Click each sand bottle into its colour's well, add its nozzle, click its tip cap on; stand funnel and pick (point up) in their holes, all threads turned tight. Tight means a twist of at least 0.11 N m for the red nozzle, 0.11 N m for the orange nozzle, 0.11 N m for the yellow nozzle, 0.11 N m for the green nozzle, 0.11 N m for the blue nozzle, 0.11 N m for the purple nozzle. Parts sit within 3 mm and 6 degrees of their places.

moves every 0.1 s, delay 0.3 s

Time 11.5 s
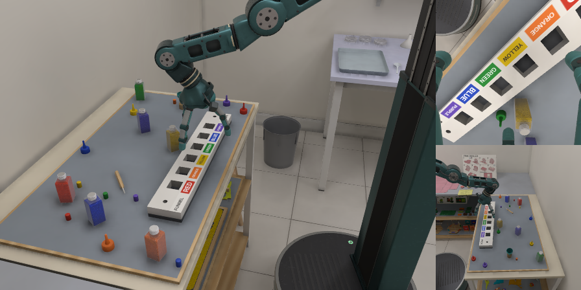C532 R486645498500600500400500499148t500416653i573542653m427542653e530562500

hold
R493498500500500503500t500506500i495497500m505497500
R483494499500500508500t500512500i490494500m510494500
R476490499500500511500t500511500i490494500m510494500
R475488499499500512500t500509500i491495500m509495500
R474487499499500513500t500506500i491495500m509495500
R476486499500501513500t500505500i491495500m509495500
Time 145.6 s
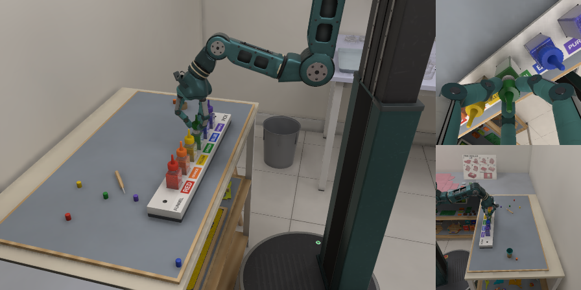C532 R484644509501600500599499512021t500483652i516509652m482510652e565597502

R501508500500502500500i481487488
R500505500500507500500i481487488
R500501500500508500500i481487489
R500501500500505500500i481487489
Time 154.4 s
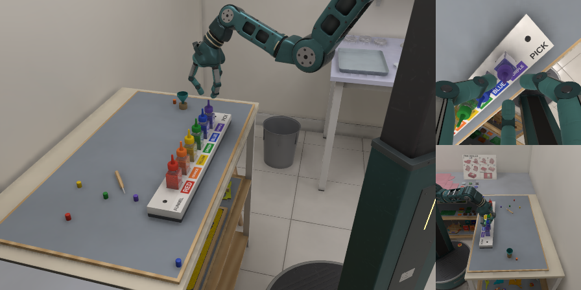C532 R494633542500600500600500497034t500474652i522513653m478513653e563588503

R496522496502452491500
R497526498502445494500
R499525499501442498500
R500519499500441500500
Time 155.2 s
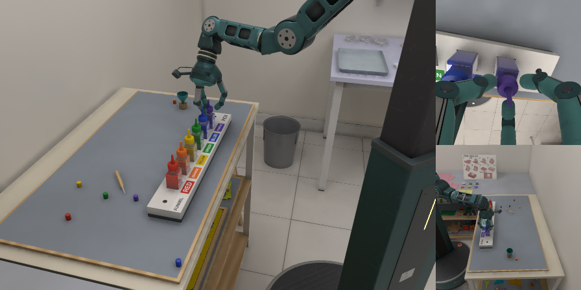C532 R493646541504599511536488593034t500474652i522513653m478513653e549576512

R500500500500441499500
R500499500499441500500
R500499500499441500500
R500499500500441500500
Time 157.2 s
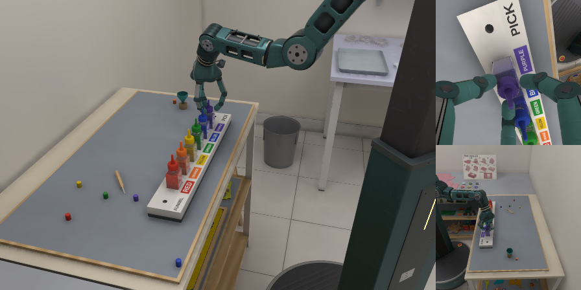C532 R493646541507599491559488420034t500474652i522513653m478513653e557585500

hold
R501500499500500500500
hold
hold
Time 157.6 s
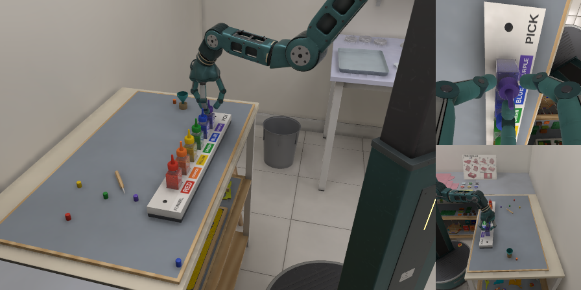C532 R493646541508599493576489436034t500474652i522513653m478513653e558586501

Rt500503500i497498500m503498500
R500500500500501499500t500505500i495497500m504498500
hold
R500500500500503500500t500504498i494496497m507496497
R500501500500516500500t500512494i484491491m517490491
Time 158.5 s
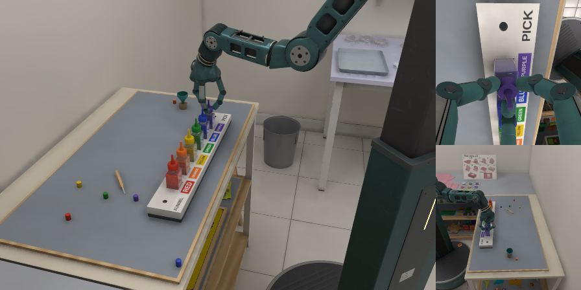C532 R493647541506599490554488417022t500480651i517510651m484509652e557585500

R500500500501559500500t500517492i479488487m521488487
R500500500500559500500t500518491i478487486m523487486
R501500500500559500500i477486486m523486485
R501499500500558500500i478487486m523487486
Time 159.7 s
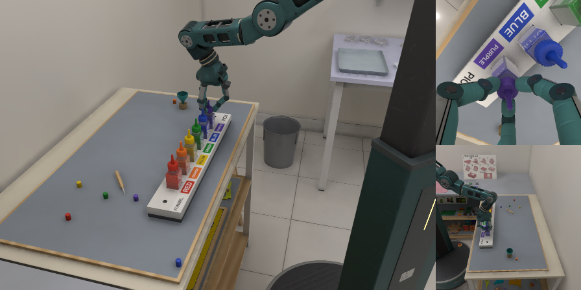C532 R493647541489599503403489523021t500480651i516509651m484509651e536564513

R500500499499558501500i482488489m519488489
R499500499500559501500i482489489m519488489
R499500499500559501500i483489490m518489489
R499500499500559500500t500514493i483489490m518489489
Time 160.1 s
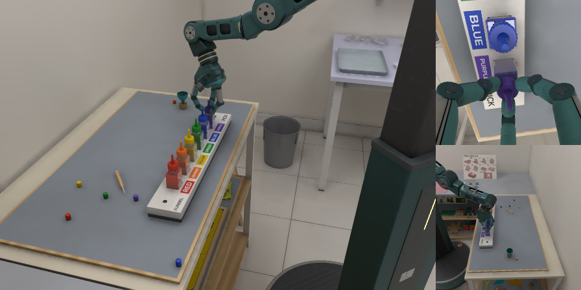C532 R493647541495599510452489587022t500480651i516509652m484509652e539566516

R499500500500558500500i483489490m518489489
R499500500500558500500t500514494i483489490m518489490
R499500500500558501500i483489490m518488489
R499500500500559501500i483489490m518488489
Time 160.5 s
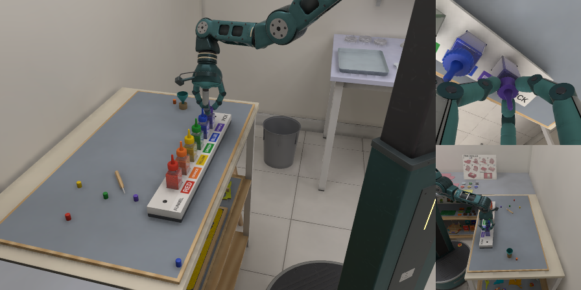C532 R493647541504599511532488594022t500480651i516509652m484509652e548575513

R499500500500558501500i484489490m518489489
R499500500500558500500t500513494i485489491m516489490
R499500500501557500500t500512494i485490491m516490491
R499500500501552500500t500512495i486490492m515490492
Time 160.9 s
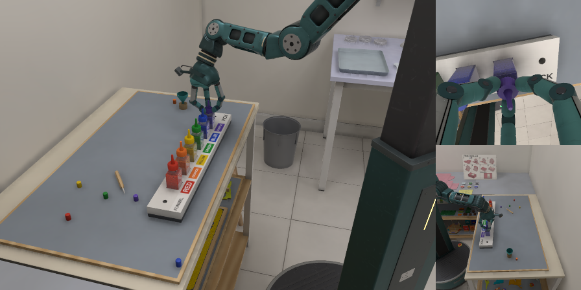C532 R493647541511599503595489530022t500480652i516509652m484509652e556583507

R499500500501543500500i486490492m515490492
R499500500501526500500i485489491m515490491
Ri485489492m515490492
Rt500511495i486490492m514491492
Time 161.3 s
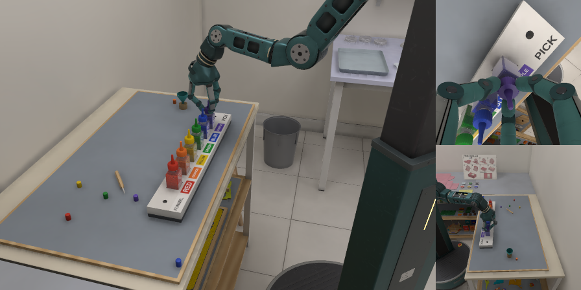C532 R493647541510599496595489469022t500480652i517510652m484509652e559586502

Rt500510495i487490493m513491493
Rt500507497i491493495m510493495
R499500500500500499500t500503499i497497499m503498499
Rt500499500i501500500m499500500
R500500500t500499500
R500500500500497499500t500498500i501501500m499501500
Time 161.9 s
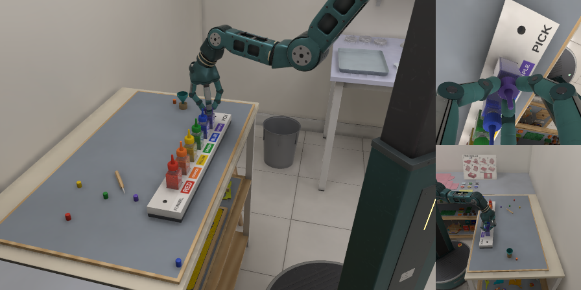C532 R493647541510599496591490461023t500480652i518510652m483510652e559586501

R500500500500484499500t500497500m498501500
R501500500500468499500i501501500
R501501500500454499500t500499500i501501499
R501500500500446500500
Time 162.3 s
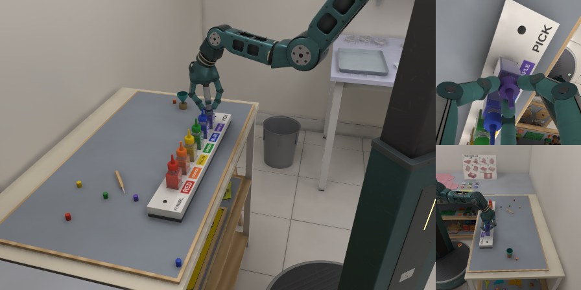C532 R492647541510599496592489464027t500478652i520511653m482511652e559586502

R500500500500442500500t500499500m498501500
R500500500500441500500i501501500
R500500500500441500500m498501500
R500500500499442500500t500499501
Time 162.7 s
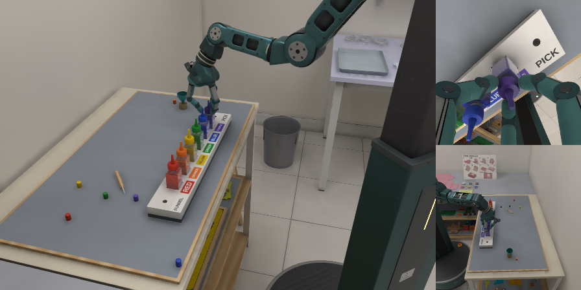C532 R493647541511599504595488528030t500477652i521512652m480511652e556583506

R500500500499442500500
R500499500500441500500
R501499499500442500500
R501500499500442500500t500499500
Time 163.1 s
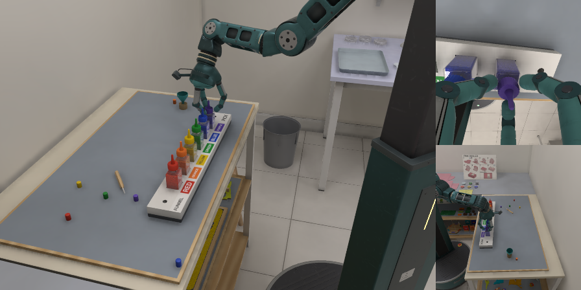C532 R493647541505599511543488590033t500475652i522512652m478513652e549576513

R500499500500441500500
R500499501500441500500
R500500500500441499500
R501500500500442499500
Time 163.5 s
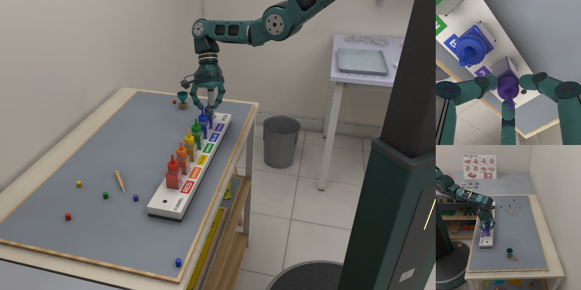C532 R493647541495599511463488592034t500475653i522512652m478513653e540567515

R500499500500442500500
R501500500500442500500
R500500500501441500500
R500500501501442500500
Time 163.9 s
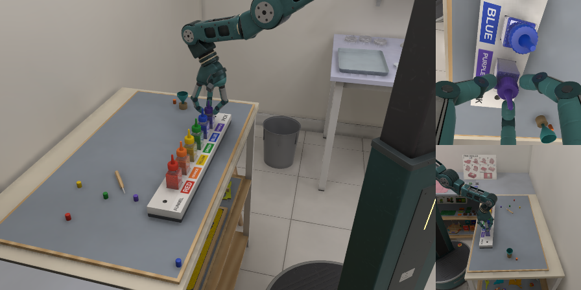C532 R493647541489599504407488534034t500474653i522512652m478513653e536564513

R500500500500442500500
R500500500500441500500
R500501500500441500500
R500500500501442500500
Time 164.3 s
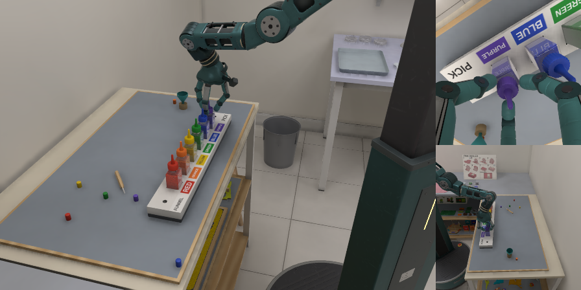C532 R493647541489599495412488454034t500474653i522512652m478513653e541573506

R500500500501442500500
R500500500500442500500
R500500500500441500500
R500500500500443500500
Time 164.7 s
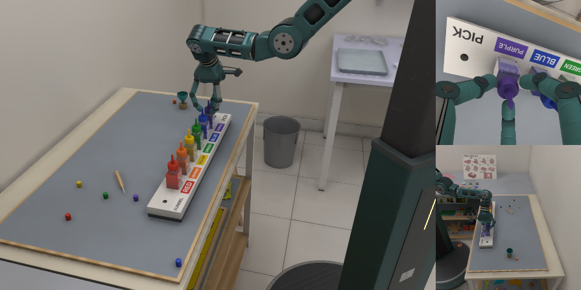C532 R493647541497599489475488404034t500474653i522512652m478513653e550581501

R500501500500449500500
R500500500500458501500
R500500500500474501500
hold
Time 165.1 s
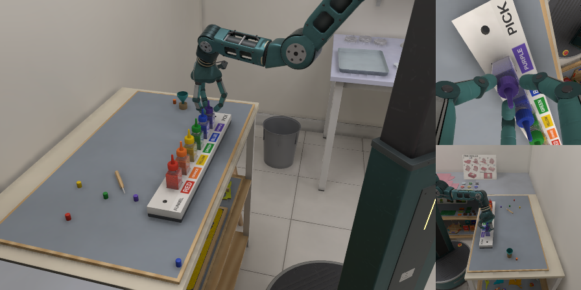C532 R492647541507599490553488416034t500474653i522512652m478513653e556585500

hold
hold
Rt500506500i497498501m504497500
hold
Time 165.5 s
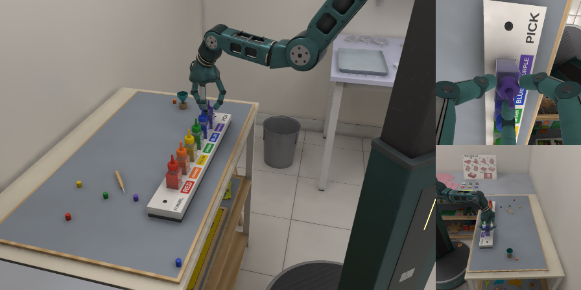C532 R492647541509599492576488436034t500474653i522512652m478513653e558586501

Rt500506500i496498500m504497500
R500500500500503500500t500504498i495497498m505497498
R501500500500516500500t500513494i484491492m515491492
R501500500500531499500t500520489i475486484m524486484
R501500500500544499500m523487485
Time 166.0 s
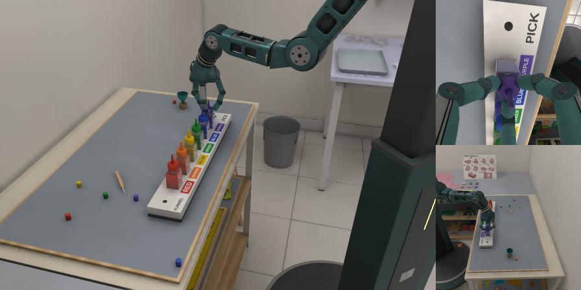C532 R492647541509599492576488436026t500479653i519511653m482510653e558586501

R501499500500553500500i477487485m522487486
R502499500501557500500t500521488i474485483m524486484
R502499500500558500500t500523487i473484481m525485482
R502499500500557499500i472484481m526485482
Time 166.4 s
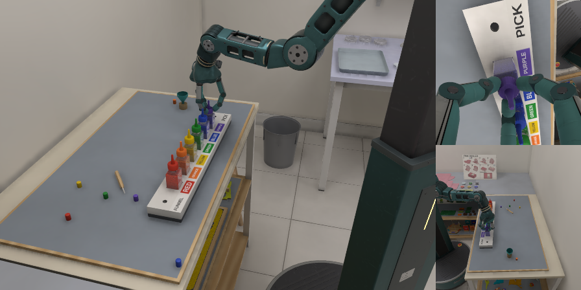C532 R492647541505599489538488408022t500481652i518510652m484509651e554584500

R501499499500557499500t500523487i471483480m527484481
R501499498500557500500t500524487i470482479m528484480
R501499498500557500500i470482478
R501499498499557500500
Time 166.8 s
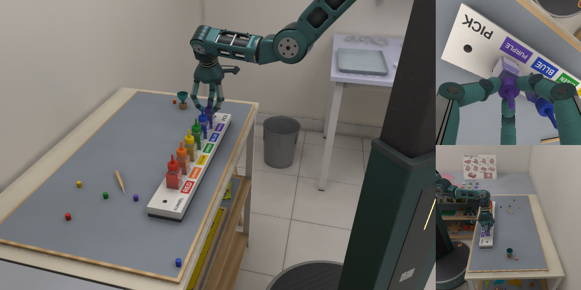C532 R493647541495599489459488410021t500481651i517510652m484509651e546578503

R500499498499558500500
R500499498499557500500i471483479
R499499498500557500500
R499499498500557500500
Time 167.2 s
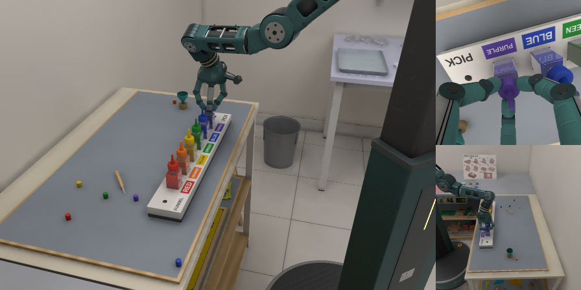C532 R493648541488599496406488468021t500482651i517510652m484509651e539569509

R499499499499557500500
R498499499499557500500t500523487m527484481
R498499499500557501500
R498499499500557501500
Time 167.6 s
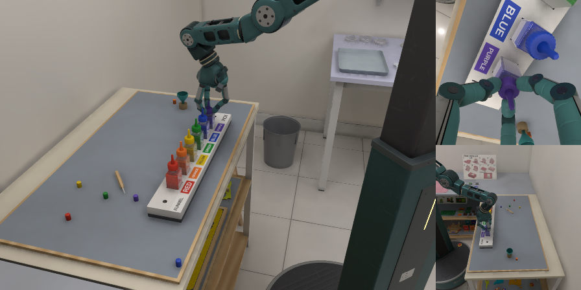C532 R493648541490599507417488554021t500482651i517510652m484509651e536563515

R498499500500557501500
R498499500500557501500
R498499500500558501500
R498499501500557501500
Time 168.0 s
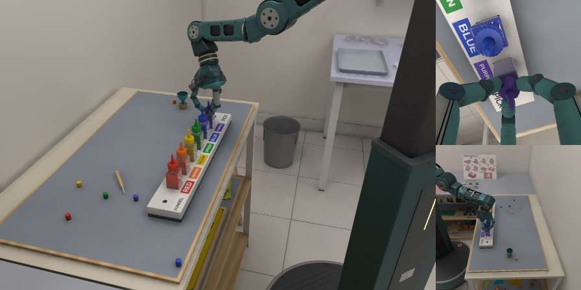C532 R493648541497599512473488595021t500482651i517510652m484509651e543569515

R498500501500558501500m525486482
R498499501501558499500t500522488i472483481m524486484
R498499501501558500500i473483481m523487484
R499500502501557500500t500521489i473483482m523487485
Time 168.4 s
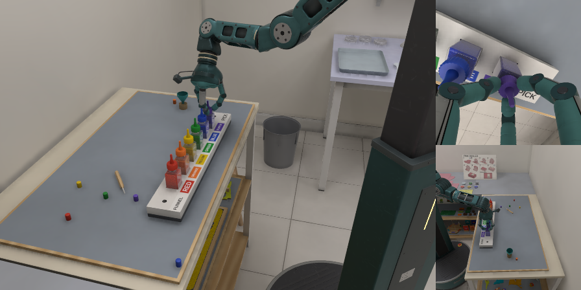C532 R493648540507599509559489580021t500481652i518510652m485508651e552578511

R499499502501557500500t500518491i477485485m520489488
R500499502501551500500t500520490i476485484m521488486
R500499501501542500500t500520489i476485484m523487485
R501499500500525500500t500518490i477485484m523487485
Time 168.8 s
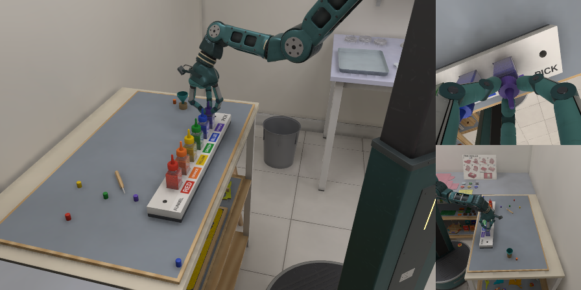C532 R493648541512599502597488522021t500481652i517510652m484509651e557584505

R501500500500511500500i477485485m522487486
R501500501t500518491i477485485
Rt500519490i474484483m523487485
R502500501500502500500i473483482m524486484
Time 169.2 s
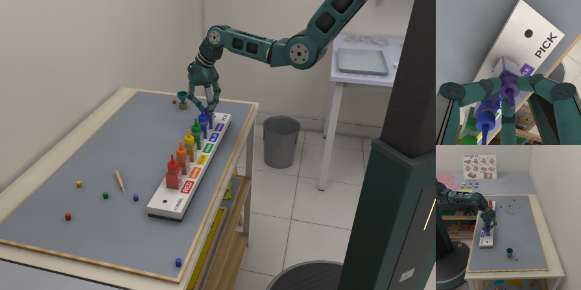C532 R492648541511599497596489475021t500482651i518510652m484509651e558585502

R502500501500508500500i474484483
R502500501500513500500
R501500501500511500500
hold
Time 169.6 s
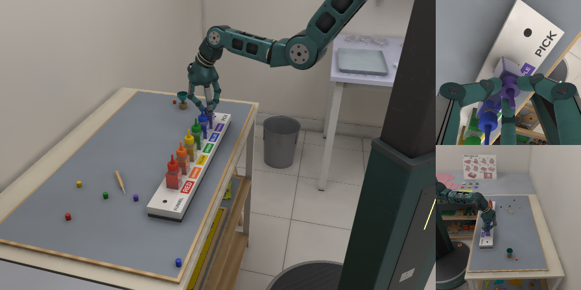C532 R492648541511599497595489472021t500482651i518510652m484509651e558585502

Rt500517491i476485484m525486484
hold
Rt500513494i481488489m520489489
R502500499500501499500t500504498i493496497m507496497
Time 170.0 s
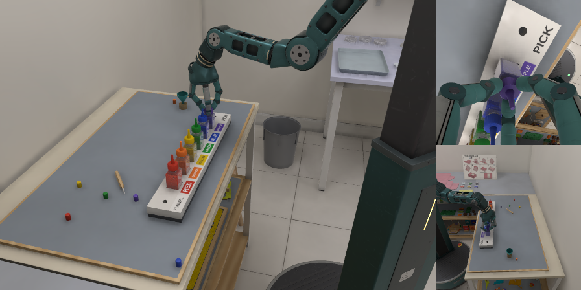C532 R492648541510599496592489461021t500483651i517510651m483510652e558586502

Rt500499500i501500500m499500500
Rt500499500
R501499499500498500500t500499500i501501500m499501500
R501490499500485500500t500499500i502501500m498501500
R500479499500470500500t500498499i502501499
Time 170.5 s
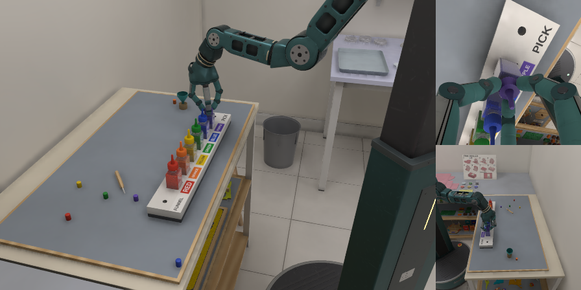C532 R492647541511599496591488461025t500480652i519511652m481511652e558586502

R499469496500457500500m498501500
R498467492499449501500t500498500i501501500
R495476482499444502500t500497501m499501500
R493489474499443502500i501501501
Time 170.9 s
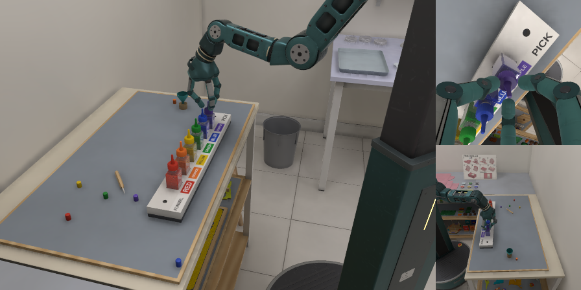C532 R493640540512599500599488497029t500478651i520512651m480512652e558585503

R492500469498444502500t500498501m499501500
R492507470497445501500
R494519479498445501500
R496527490499444500500
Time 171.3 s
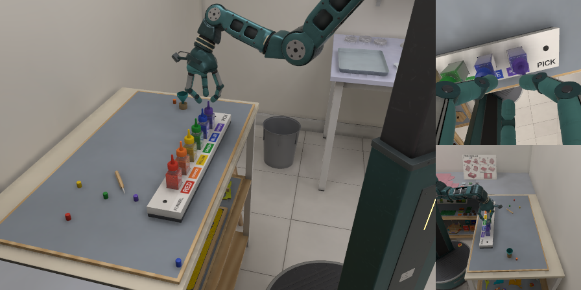C532 R490635529505600507565492576033t500475652i522513652m478512652e555583504

R499527497499444500500
R500520499499444500500
R500511500499444500500
R500503499500444500500
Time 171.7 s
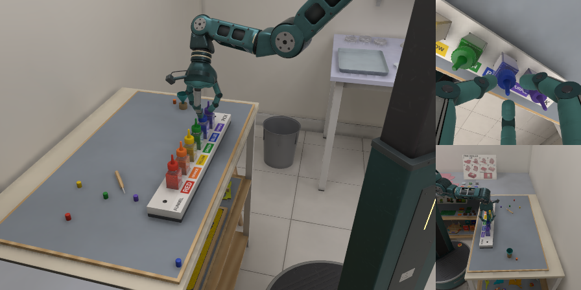C532 R488643525500600507501493600034t500475652i522513652m478513652e545576507

R500499499500444500500
R501500499500444500500
R500499500500444500500
R500500500500444499500
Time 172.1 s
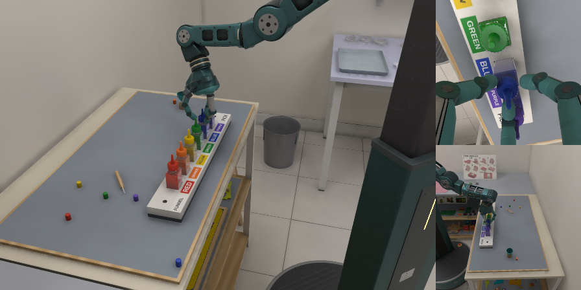C532 R488646525495600504423493563034t500475652i522513652m478513652e535566508

R500500501500444499500
R500500500500444500500
R500500500500445500500
R501500500501446500500
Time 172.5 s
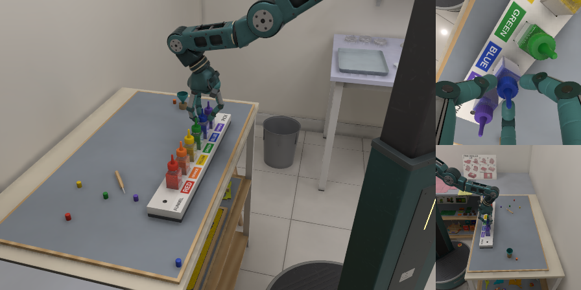C532 R488646525494600500400494498034t500475652i522513652m478513652e533566503

R501500500501450500500
R501500500500459500500
R500500500500476500500
R500500500500491500500
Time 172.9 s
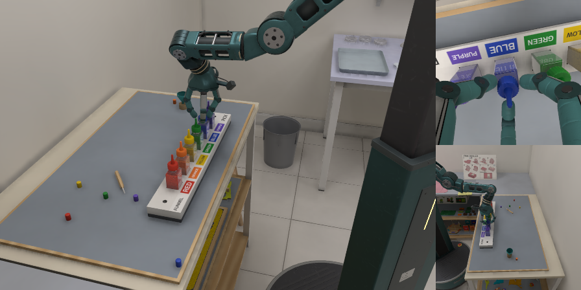C532 R488646525495600495429493430034t500475652i522513652m478513652e541576496

R500500500
hold
Rt500503500i498499500m502499500
Rt500505500i496498500m504498500
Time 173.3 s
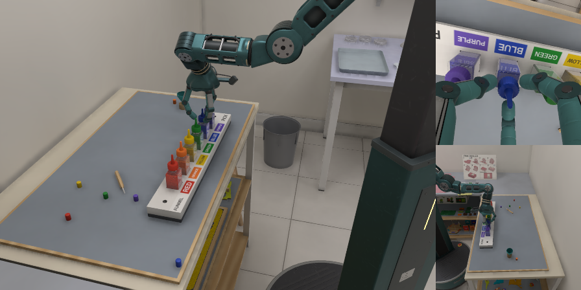C532 R488646525496600494446493416034t500475652i522513652m478513652e543578495

R500500500500501500500
Rt500505498i495497498m506497498
R500500500500503500500t500513494i484490491m517490491
R500501499500516500500t500514493i482490490m517490490
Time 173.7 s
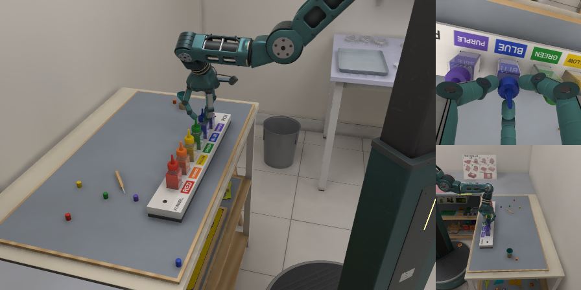C532 R488646525496600494445493417027t500479653i519511652m481511652e543578495

R500501499500532500500t500512494i485491492m515492492
R499500499500547500500t500513494i484491492m515491492
R500500499500555500500t500514494i483490491m517490491
R500500499500558500500t500516492i480488489m519489489
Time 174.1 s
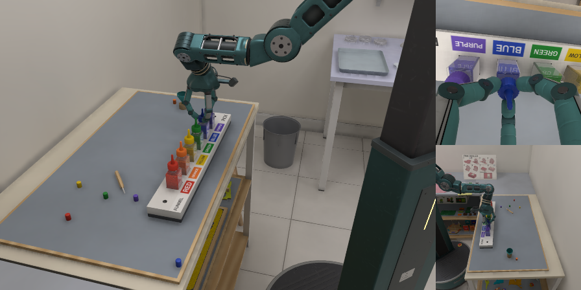C532 R488647525495600496428493431022t500481651i517510651m484510651e540576496

R500500499499560500500t500519491i478487487m521488487
R499500499499560500500t500520489i476486485m523487485
R499500499500560500500t500519490i478487486m522487486
R499500499500559500500i478487487m522487487
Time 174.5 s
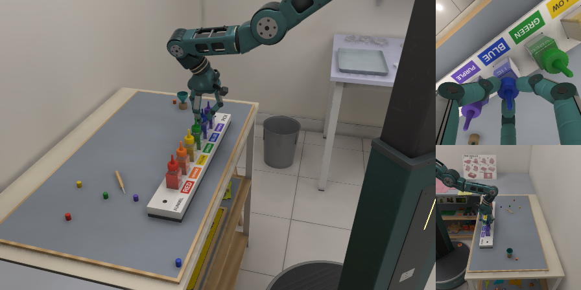C532 R488647525493600501400493504022t500481651i517510651m484509651e533566503

R499500499500560500500
R499500500499560501500
R499500500499560501500
R499500500500560501500t500518491i479487487m521487487
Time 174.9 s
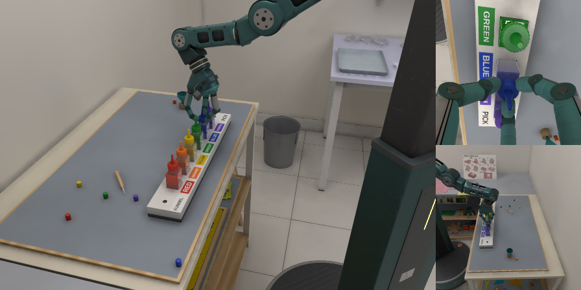C532 R488647525496600506438493578021t500481651i517510651m484509651e535566508

R499500500500559500500
R499500500500559500500t500517492i480488488m520488488
R499500500500560500500
R499500500500560501500
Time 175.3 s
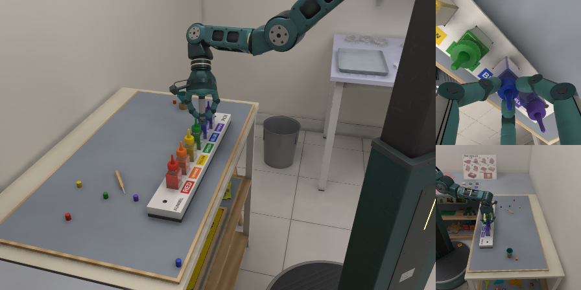C532 R488647525502600507527493596021t500481651i517510651m484509651e547577506

R499500500500560501500i481488489m519488489
R500500500500559501500t500516492i481488489m519488489
R500500500500558500500i482488489m518489489
R499500500500553500500t500515493i482489490m517489490
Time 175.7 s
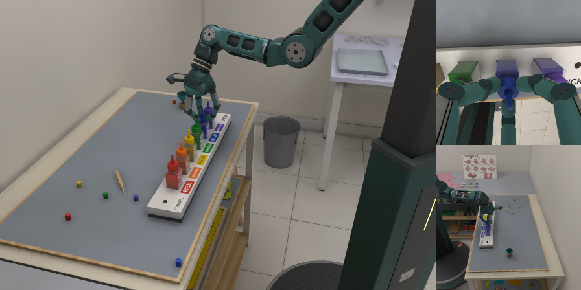C532 R488647525506600503585493552022t500481652i517510651m484509651e557586500

R499500500501544500500i483489490m517489490
R499500500501526501500t500514493i483489490m517489490
Ri483489490m516490490
Ri484489491m516490491
